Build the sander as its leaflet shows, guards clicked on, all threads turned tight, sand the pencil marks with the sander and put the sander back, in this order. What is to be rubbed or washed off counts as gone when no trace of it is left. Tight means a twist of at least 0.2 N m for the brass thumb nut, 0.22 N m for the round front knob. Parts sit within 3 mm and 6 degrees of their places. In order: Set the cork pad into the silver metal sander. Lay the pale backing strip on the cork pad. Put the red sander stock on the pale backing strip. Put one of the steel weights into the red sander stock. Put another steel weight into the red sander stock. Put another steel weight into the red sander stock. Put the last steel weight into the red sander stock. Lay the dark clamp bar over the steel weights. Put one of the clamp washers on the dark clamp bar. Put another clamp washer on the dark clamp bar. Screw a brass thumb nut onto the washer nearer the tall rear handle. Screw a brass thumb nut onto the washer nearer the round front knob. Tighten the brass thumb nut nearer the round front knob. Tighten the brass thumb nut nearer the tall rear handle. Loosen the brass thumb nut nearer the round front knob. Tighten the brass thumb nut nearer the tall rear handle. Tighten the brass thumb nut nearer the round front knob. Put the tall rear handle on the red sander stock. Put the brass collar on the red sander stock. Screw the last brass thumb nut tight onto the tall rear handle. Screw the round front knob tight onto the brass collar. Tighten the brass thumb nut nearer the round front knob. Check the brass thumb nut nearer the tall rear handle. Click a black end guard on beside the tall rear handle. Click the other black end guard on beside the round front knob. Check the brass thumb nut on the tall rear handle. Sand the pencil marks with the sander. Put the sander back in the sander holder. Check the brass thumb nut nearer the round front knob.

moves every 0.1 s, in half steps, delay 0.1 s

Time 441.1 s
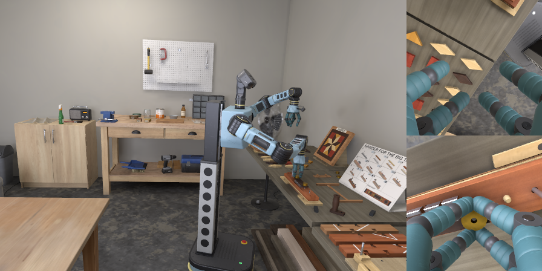C512 R652645666500600500524500597000t519494630i519505631m481507631r481496631e606595605 L658578735500600499417500445048t519532631i519468631m481487631r481513631e623548799

hold
Rt500505498i500490495m500489495r500509495
Rt500496499i500502498m500501498r500497498
Rt500485500i500515500m500513499r500484500
R497496497t500482500i500520500m500518500r500480500
Rt500484501i500520501r500480501
R498498499t500493501i500511501r500489501
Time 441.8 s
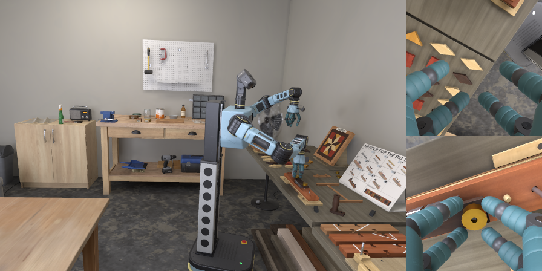C512 R652645666500600500524500597028t519477631i519521631m481521631r481479631e606594605 L658578735500600499417500445048t519532631i519468631m481487631r481513631e623548799

Ri500504500r500496500
hold
hold
hold
R502498500500476500500
R508498500500432500500
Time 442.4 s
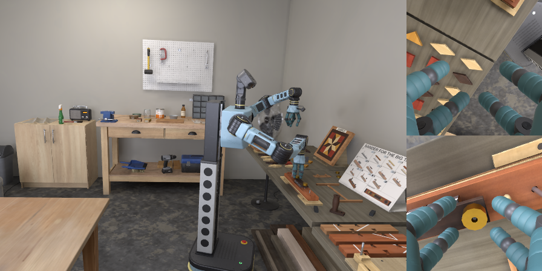C512 R653645666500600500521500598034t519475631i519525631m481525631r481475631e606594605 L658578735500600499417500445048t519532631i519468631m481487631r481512631e623548799

R508500500500392500500
R498500499500366500500
R491498498502356500500
R487498497502352500500
R493498498500352500500
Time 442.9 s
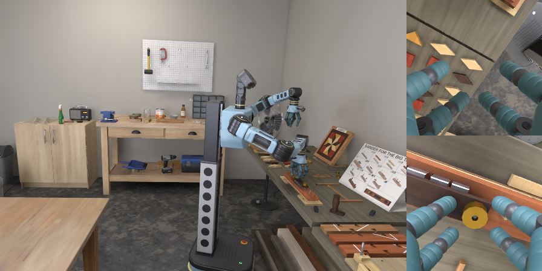C512 R653645666500600500441500581034t519475631i519525631m481525631r481475631e608590604 L658578735500600499417500445048t519532631i519468631m481487631r481512631e623548799

R495500497500352498500
R498498499500352498500
R498500499500352500500
R498498499500352500500
R498498499500352500500
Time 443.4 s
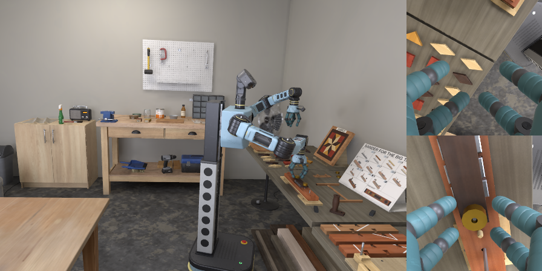C512 R652645666500600500400500493034t519475631i519525631m481525631r481475631e609587603 L658578735500600499417500445048t519532631i519468631m481487631r481513631e623548799

R498498499502352500500
R498498499501352498500
R494500499501350498500
R488498501500350498500
R481498498500350500500
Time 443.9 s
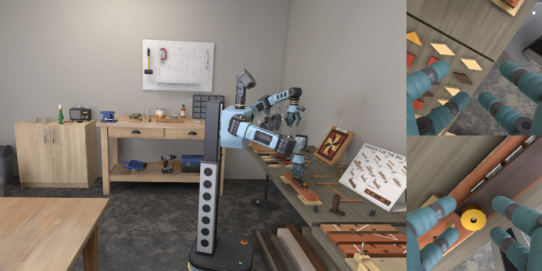C512 R652645666500600500454500411034t519475631i519525631m481525631r481475631e609583602 L658578735500600499417500445048t519532631i519468631m481487631r481513631e623548799

R477498491500352500500
R480500484500352500500
R485500479502352500500
R495500479500352500500
R505498480500352500500
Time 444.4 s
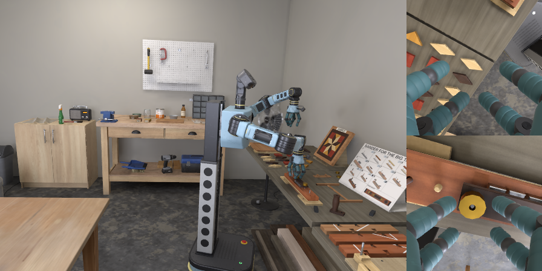C512 R649645664500600500552500414034t519475631i519525631m481525631r481475631e608581599 L658578735500600499417500445048t519532631i519468631m481487631r481512631e623548799

R512498483500352500500
R517500487500352500500
R518500491500352500500
R522498497500352498500
R521500501501352498500
